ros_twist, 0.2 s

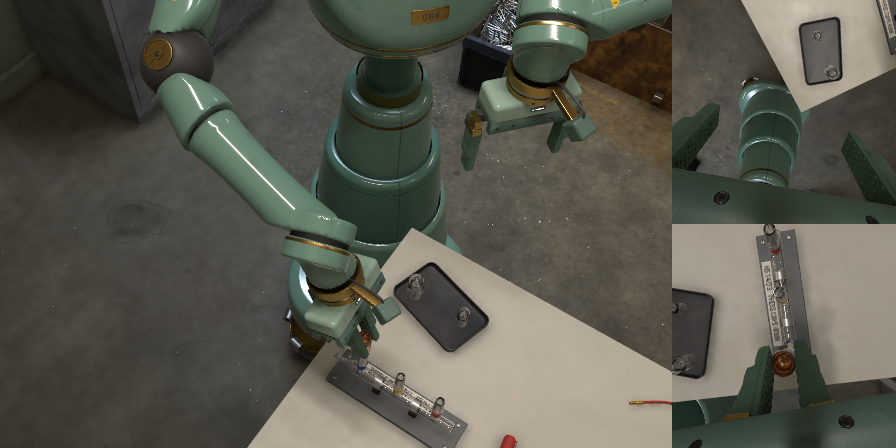R 550 -210 141, 24 24 -94, 71 -71 0, 19. L 411 21 310, 0 0 -100, 0 -100 0, 110. Camera 954 -367 1081, -53 15 -84, 25 97 1

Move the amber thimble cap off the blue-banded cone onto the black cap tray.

right_twist: {linear: {x: -0.032, y: 0.062, z: 0.001}, angular: {x: 0.00, y: 0.00, z: 0.00}}
right_gripper: {position: 0.000}
left_twist: {linear: {x: 0.000, y: 0.000, z: 0.000}, angular: {x: 0.00, y: 0.00, z: 0.00}}
left_gripper: {position: 0.110}
